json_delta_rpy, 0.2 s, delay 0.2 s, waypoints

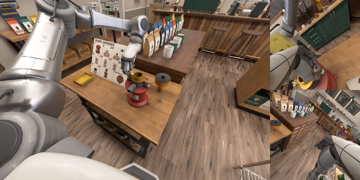R 407 -388 444, 0 0 -100, 100 0 0, 104, tips 9 -10 133, 25 112 135, 7 113 135, -11 113 131. L 553 270 218, 0 -2 -100, 100 -5 1, 29, tips 15 -28 134, 26 -73 136, 7 -73 135, -11 -44 71. Base. Head 25 45. Camera 129 33 546, 64 30 -71, 42 -91 0

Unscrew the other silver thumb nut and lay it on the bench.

{"right": {"position": {"x": -0.4, "y": -0.6, "z": 0.0}, "rotation": {"roll": 0.0, "pitch": -0.1, "yaw": 0.0}}, "left": {"position": {"x": 0.2, "y": -0.9, "z": 0.3}, "rotation": {"roll": 1.2, "pitch": 0.1, "yaw": -53.1}, "thumb": {"thumb_x": 0.2, "thumb_y": 0.2, "thumb_z": -0.1}, "index": {"index_x": -0.5, "index_y": -0.7, "index_z": 0.1}, "middle": {"middle_x": -0.1, "middle_y": -0.6, "middle_z": 0.1}, "ring": {"ring_x": 0.0, "ring_y": -0.1, "ring_z": -0.3}}, "base": {"forward": 0.0, "left": 0.2, "turn_left": 0.0}}
